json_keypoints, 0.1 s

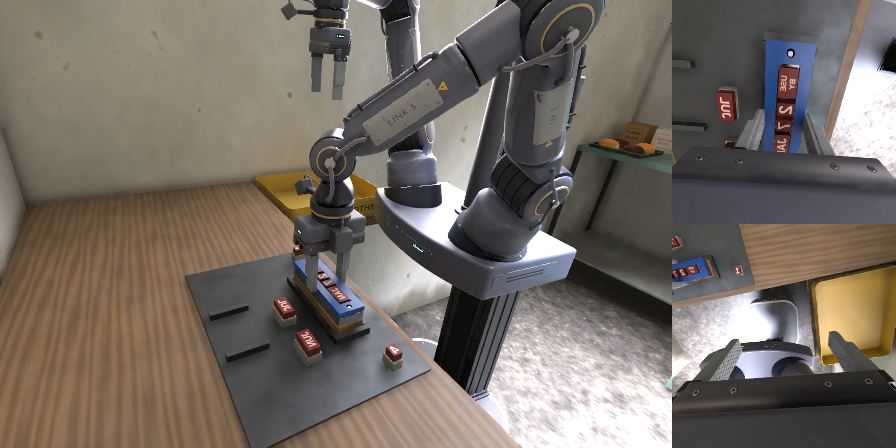R 351 -134 1203, 0 0 -100, 0 -100 0, 110. L 457 167 923, 0 0 -100, -99 -11 0, 47. Camera 690 661 1295, -40 -81 -43, -91 41 7
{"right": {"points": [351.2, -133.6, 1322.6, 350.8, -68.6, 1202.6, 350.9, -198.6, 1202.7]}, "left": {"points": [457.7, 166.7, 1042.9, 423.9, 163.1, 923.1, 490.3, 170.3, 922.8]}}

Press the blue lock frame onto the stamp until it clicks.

{"right": {"points": [350.7, -133.6, 1322.7, 350.5, -68.6, 1202.7, 350.6, -198.6, 1202.8]}, "left": {"points": [457.2, 166.5, 1034.4, 428.5, 163.5, 914.5, 485.0, 169.6, 914.3]}}
